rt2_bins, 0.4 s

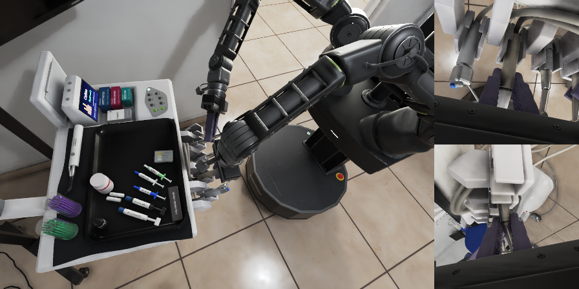R 585 -101 730, 43 74 -51, -59 -20 -78, 15. L 606 23 729, 3 -13 -99, -15 -98 13, 20. Camera 767 231 1364, -27 -41 -87, -91 40 10

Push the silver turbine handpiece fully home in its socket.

0 132 127 125 129 131 128 240 132 127 125 128 131 128 239
